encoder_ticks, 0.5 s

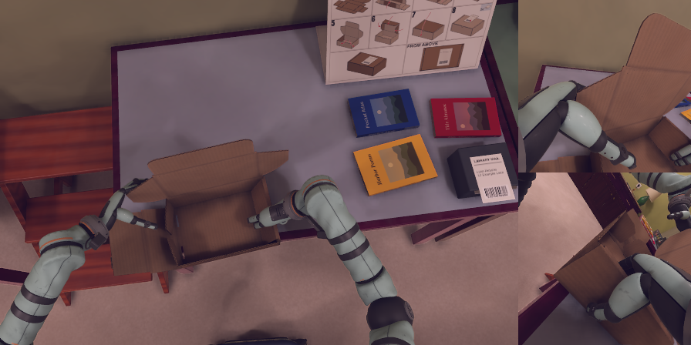R joints 48 23 -17 86 104 -106 -32, 529 -75 28, 11 11 -99, -16 98 10, 33, tips 13 18 104, 17 62 105, 4 66 105. L joints 33 55 -14 111 88 -51 73, 556 173 164, 4 -87 -50, -100 -7 4, 81, tips 13 10 103, 18 -89 104, 3 -89 105. Torso joints 177. Base. Camera 310 -72 1084, 31 1 -95, -6 -100 -3
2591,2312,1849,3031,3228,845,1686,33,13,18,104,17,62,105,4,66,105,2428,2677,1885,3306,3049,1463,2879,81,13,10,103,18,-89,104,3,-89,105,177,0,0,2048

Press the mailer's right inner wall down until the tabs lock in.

2580,2317,1856,3040,3220,850,1669,9,13,32,101,17,49,103,4,58,104,2428,2677,1885,3306,3049,1463,2879,81,13,11,103,18,-89,104,3,-89,105,177,0,0,2048
